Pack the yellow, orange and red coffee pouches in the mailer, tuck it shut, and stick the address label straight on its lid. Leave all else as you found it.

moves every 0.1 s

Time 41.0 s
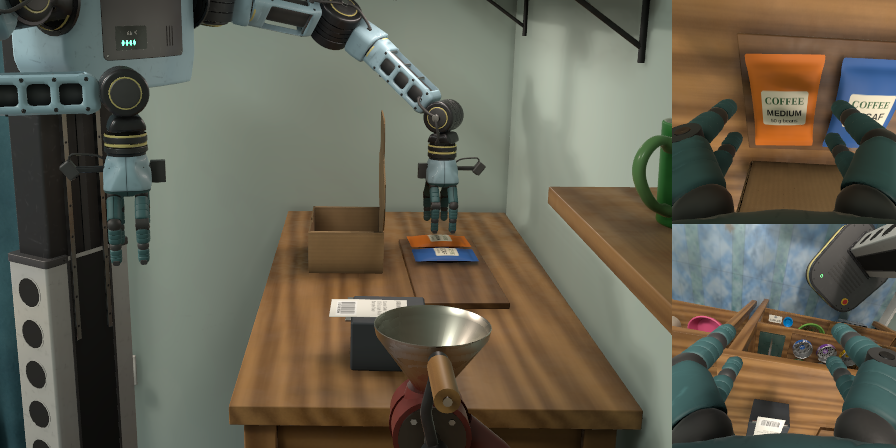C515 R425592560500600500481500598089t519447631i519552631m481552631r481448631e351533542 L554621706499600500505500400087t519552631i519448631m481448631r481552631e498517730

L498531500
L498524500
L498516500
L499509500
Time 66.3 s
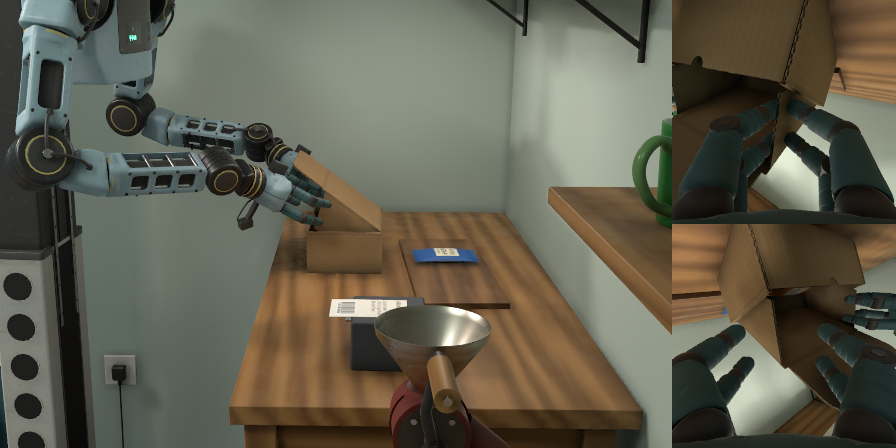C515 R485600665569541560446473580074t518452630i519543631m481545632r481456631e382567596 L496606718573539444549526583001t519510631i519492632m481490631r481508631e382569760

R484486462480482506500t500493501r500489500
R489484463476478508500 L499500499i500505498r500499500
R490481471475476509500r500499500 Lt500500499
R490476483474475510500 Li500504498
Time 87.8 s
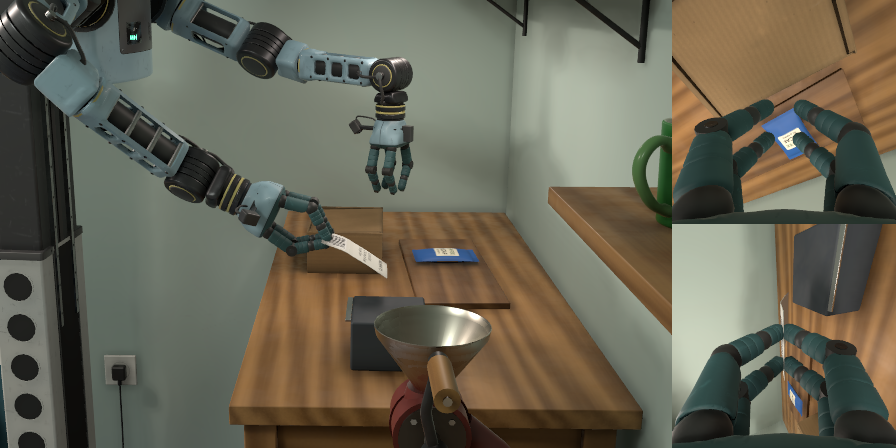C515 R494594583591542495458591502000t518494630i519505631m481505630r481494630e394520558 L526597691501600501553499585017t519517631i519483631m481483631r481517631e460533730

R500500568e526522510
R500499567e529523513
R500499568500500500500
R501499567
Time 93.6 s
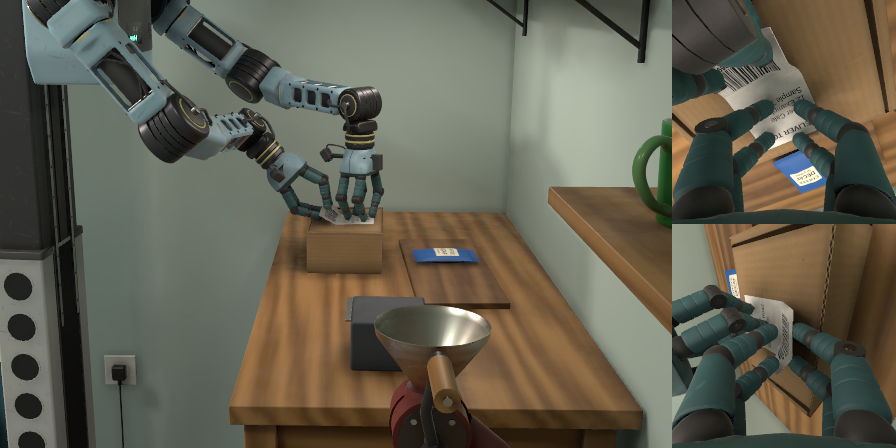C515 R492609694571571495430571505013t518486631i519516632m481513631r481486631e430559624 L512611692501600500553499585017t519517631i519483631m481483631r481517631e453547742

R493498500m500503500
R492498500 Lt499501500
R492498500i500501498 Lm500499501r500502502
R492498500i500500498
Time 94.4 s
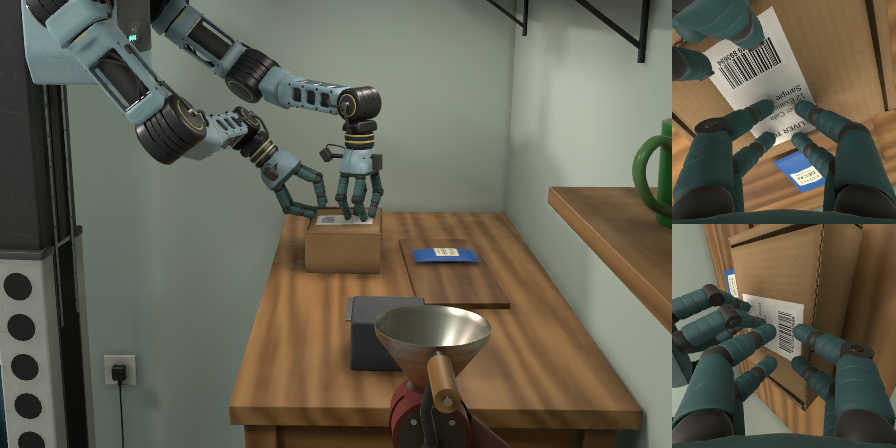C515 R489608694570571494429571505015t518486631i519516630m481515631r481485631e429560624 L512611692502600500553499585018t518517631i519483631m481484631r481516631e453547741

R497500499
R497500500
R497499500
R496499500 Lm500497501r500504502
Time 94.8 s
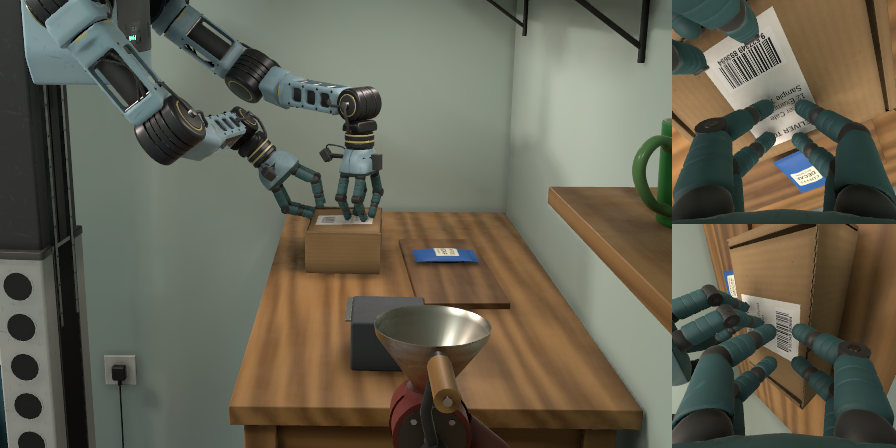C515 R488608694570571494429571505014t518486631i519515631m481515631r481485631e429560624 L512611692502600500553499585018t519517631i519483631m481484631r481516631e453547741

R496499500 Lt500499500
R496499500 Lr500505502
R495499500
R495500500 Lm500497501
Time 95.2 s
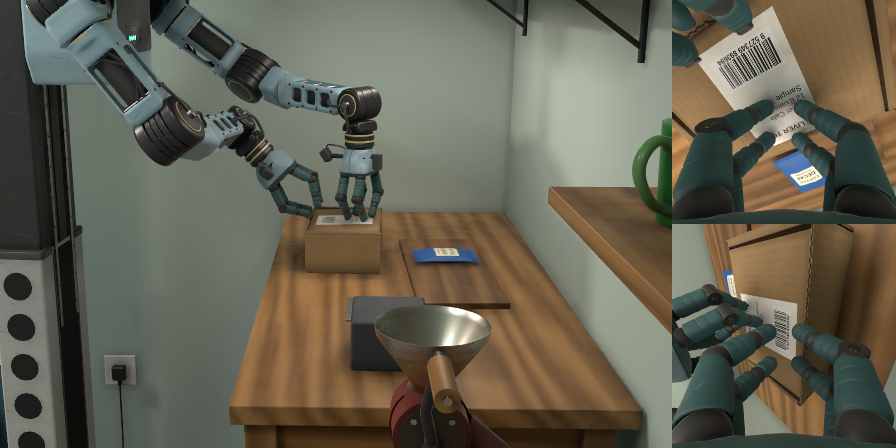C515 R486608694571571494429571505014t518486631i519515631m481515631r481485631e429560624 L512611692502600500553499585017t519517631i519483631m481484631r481516631e453547741

hold
Lr500506502
Lt499500500m500496501
hold
Lr500507502
hold
Lt501501500
hold
R501500500 Lr500508502
hold
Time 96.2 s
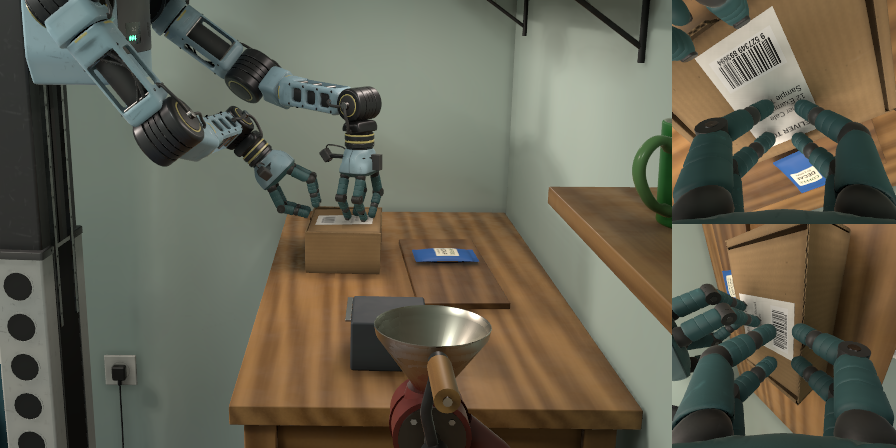C515 R486608694570571494429571505014t518486631i519515631m481515631r481485631e428560623 L512611692502600500553499585018t519517631i519483631m481484631r481516631e453547741

hold
Lm500495501
hold
Lr500508502
R499498498t500493500i500506500m500506500r500494500 Lm500495502r500509503
R493490492t500484500i500515500m500515500r500484500
R487482483m500515500 L498502500
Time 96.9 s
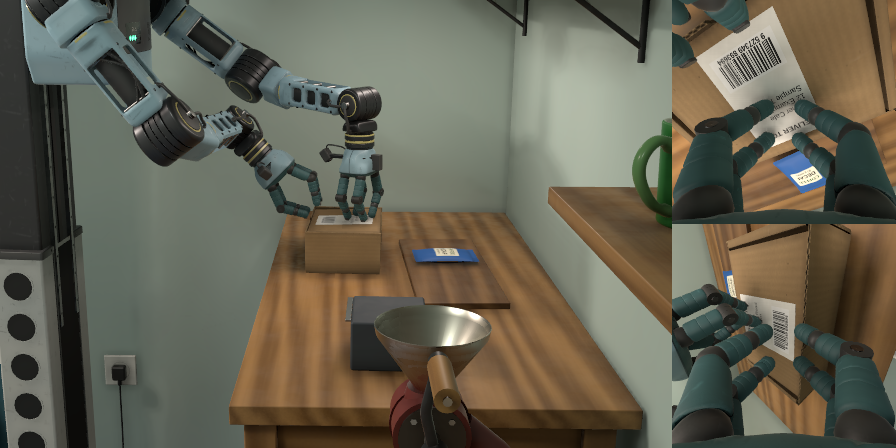C515 R485607693570571494429571505024t518479631i519520631m481520631r481480631e428560623 L512611692502600500553499585018t519517631i519483631m481483631r481516631e453547741

R485476470i500511500r500489500 L495491501e498502502
R487474457 L489480501r500509503
R490474449 L475477501m500499500
R490474445 L461483502m500503499r500497499
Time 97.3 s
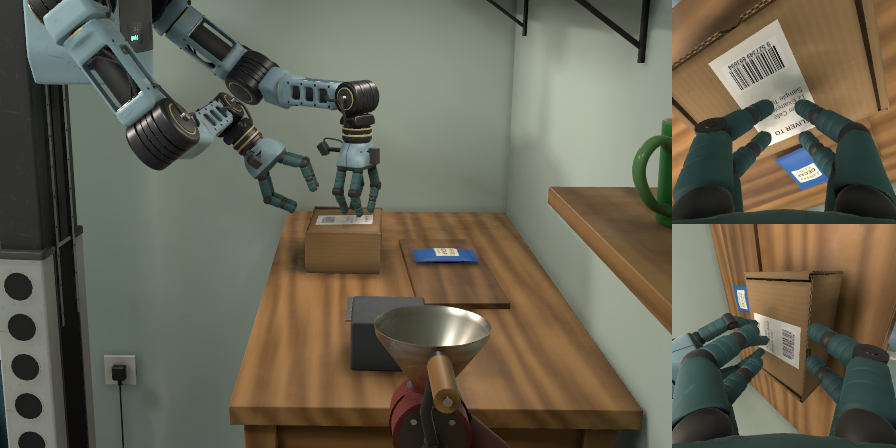C515 R481599681570571495429570505044t518470631i519530631m481530631r481470631e427559609 L509607692501600500553499585018t519517631i519483631m481479632r481524634e452548744

R490475444 L460501502r500494498
R490477444 L470516502m500503499r500493498
R490480443 L484523501
R490483441 L494520501
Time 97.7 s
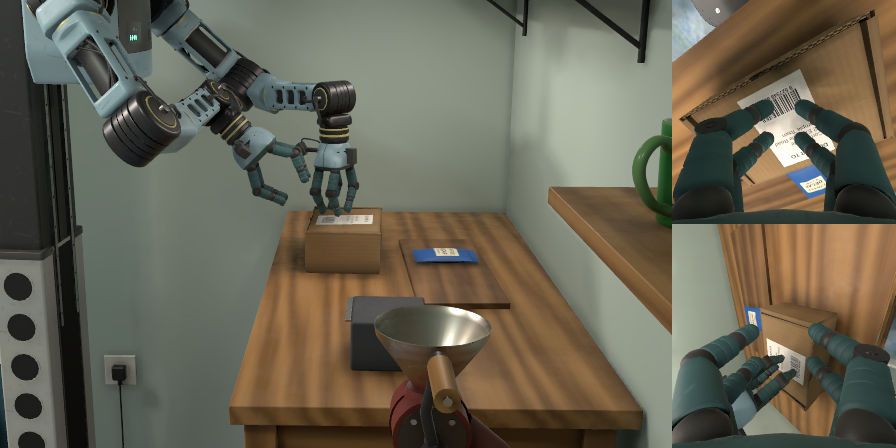C515 R478592663570571495429571505045t518470631i519530631m481531631r481470631e423554591 L498610693501600500553499585018t519517631i519483631m481482631r481518632e447553750

R489485441 L498512500
R488486444
R491490460
hold
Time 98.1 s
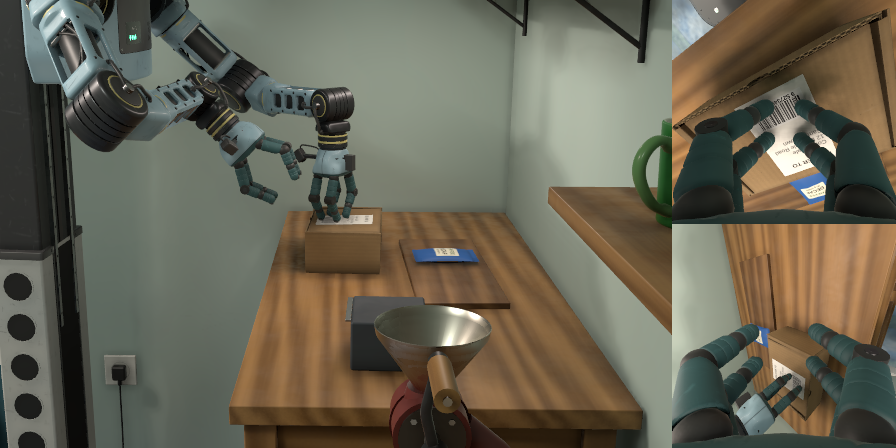C515 R474587645571571495429571505045t518470631i519530631m481531631r481470631e414545575 L498612693502600500552499585018t519517631i519483631m481483631r481518631e446553750

Lr500499500
hold
hold
Lr500498500
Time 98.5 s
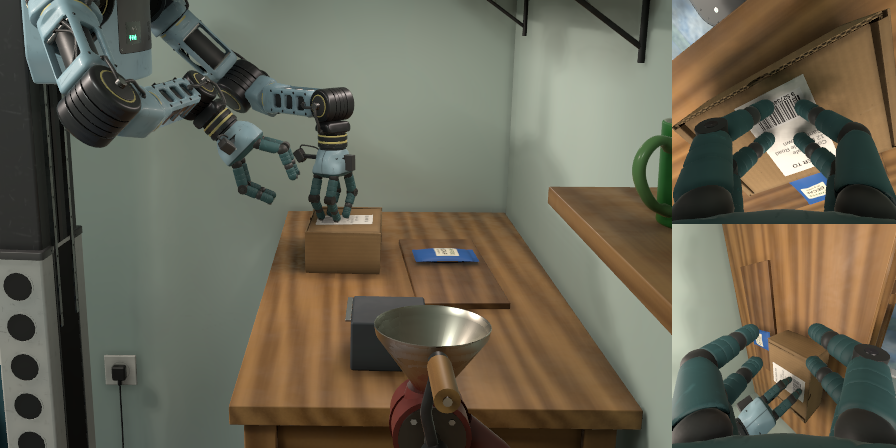C515 R474587643570571494429571505045t518470631i519530631m481531631r481470631e413544574 L498612693502600500552499585018t519517631i519483631m481483631r481518631e446553750

L499495502t500512500i500488500m500486500r500512500
L499481504t500513500i500486500m500482500r500516500
L500468514i500488500m500481500r500518500
L500460528m500493500r500508500
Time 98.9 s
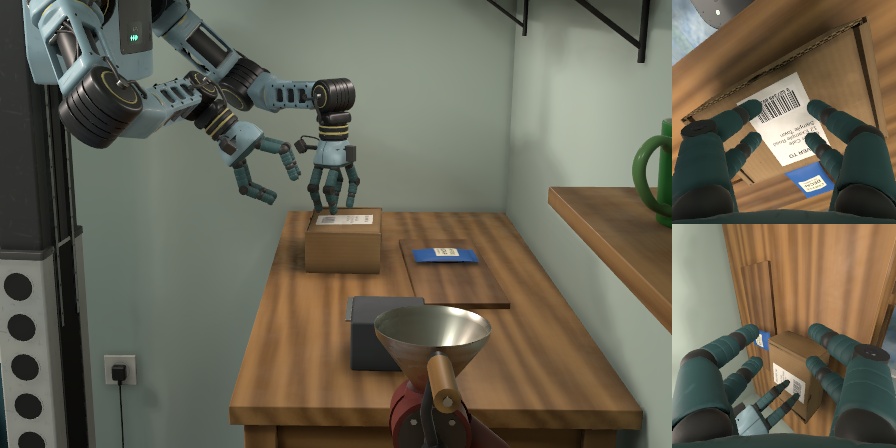C515 R474587643570571494429571505045t518470631i519530631m481531631r481470631e413544574 L498606695501600500553499585042t519530631i519471631m481467631r481532631e447553752

L500461543m500501500r500501500
L501463551
L502465554r500498500
L502466554
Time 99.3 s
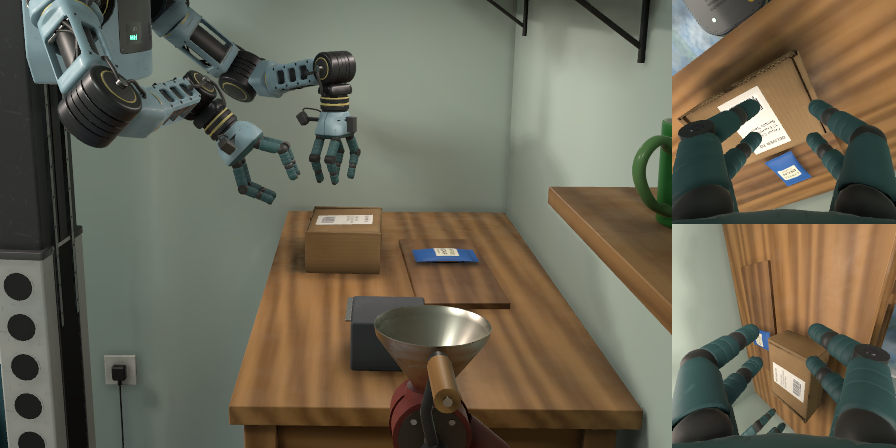C515 R474587643570571494429571505045t518470631i519530631m481531631r481470631e413544574 L499594711501600500553499585044t519530631i519470631m481469631r481532631e446549764

L501471545r500499500
L500482529
L499491513
hold
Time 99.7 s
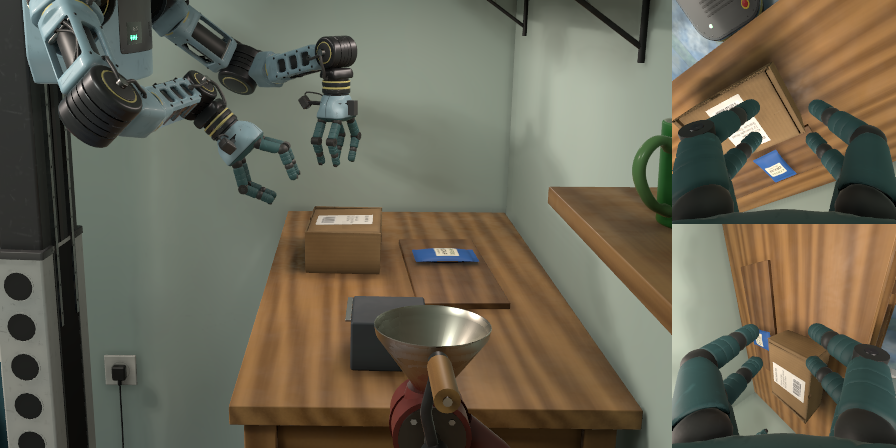C515 R474587643570571494429571505045t518470631i519530631m481531631r481470631e413544574 L500588720501600500553499585044t519530631i519470631m481469631r481531631e444546772

hold
hold
hold
hold
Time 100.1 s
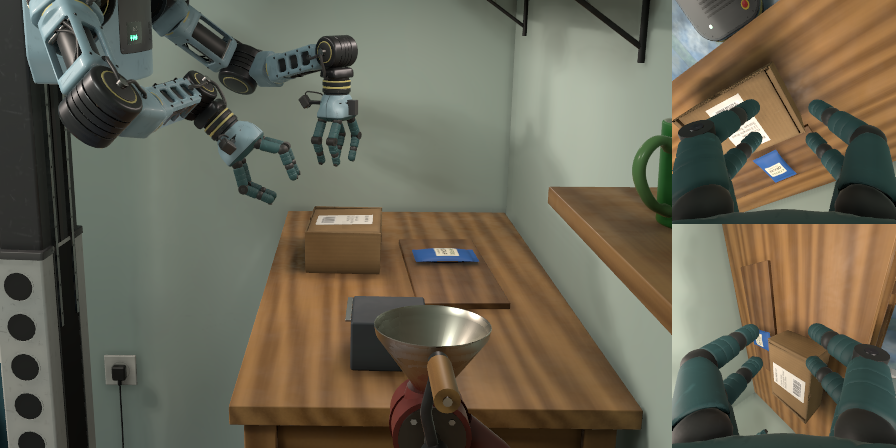C515 R474587643570571494429571505045t518470631i519530631m481531631r481470631e413544574 L500588720501600500553499585044t519530631i519470631m481469631r481531631e444546772

L499500500
hold
hold
hold
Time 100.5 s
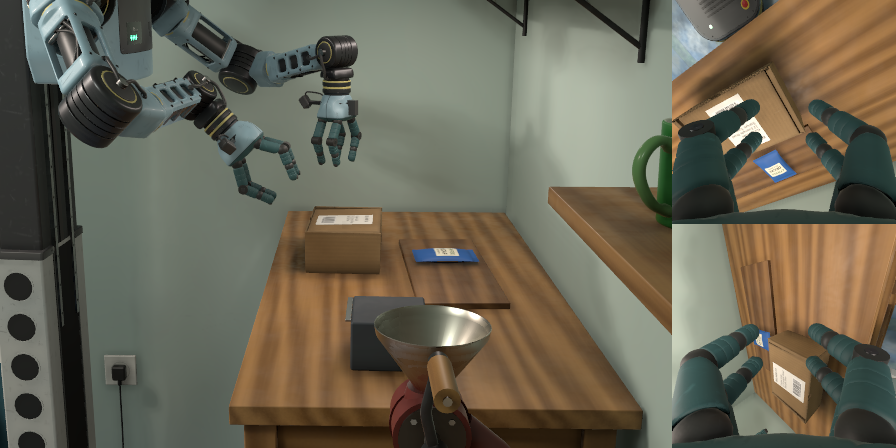C515 R474587643570571494429571505045t518470631i519530631m481531631r481470631e413544574 L500588720501600500553499585044t519530631i519470631m481469631r481531631e445546772

L499500500
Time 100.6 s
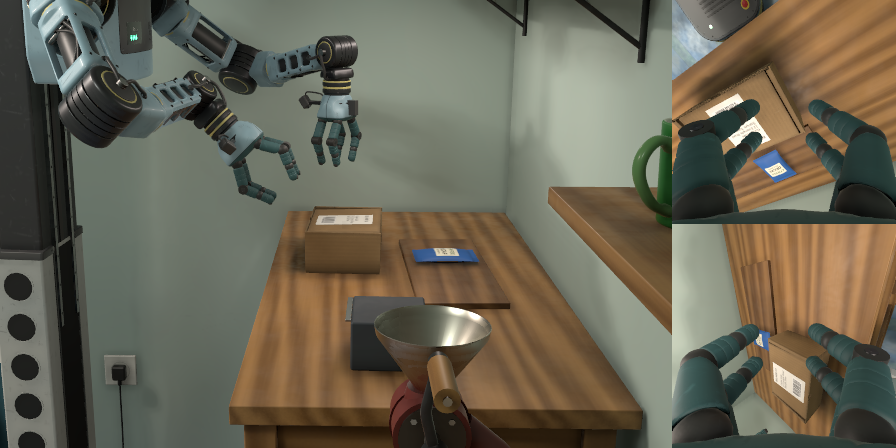C515 R474587643570571494429571505045t518470631i519530631m481531631r481470631e413544574 L500588720501600500553499585044t519530631i519470631m481469631r481531631e445546772

done
